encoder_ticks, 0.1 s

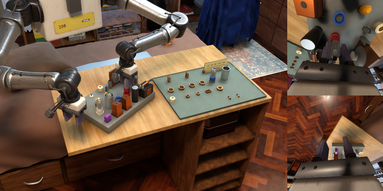R joints 75 40 -75 90 78 -95 108, 579 -236 979, 0 0 -100, -87 -49 0, 42. L joints 71 37 -91 123 70 -87 14, 391 109 903, 1 -1 -100, -95 -31 0, 27. Torso joints 346. Base. Camera 1488 -525 1829, -65 43 -62, 55 84 1
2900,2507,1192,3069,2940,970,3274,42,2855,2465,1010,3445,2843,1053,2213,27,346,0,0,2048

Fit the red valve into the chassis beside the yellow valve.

2900,2508,1192,3069,2940,970,3274,42,2846,2464,1001,3438,2830,1064,2210,1,345,0,0,2048
